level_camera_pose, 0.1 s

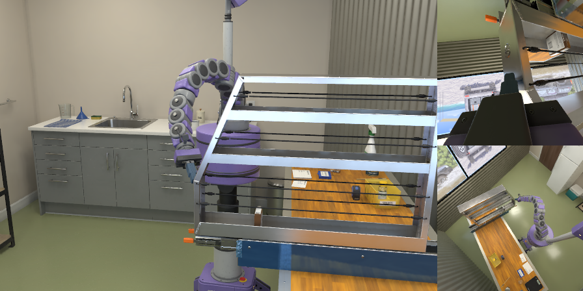R -92 505 1493, 27 61 -74, 94 1 35, 0. Base. Camera 800, 0 25 97, 100 0 0
R477626623527561426594501535000 B500500500

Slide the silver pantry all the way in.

R492627620533561428591501542001
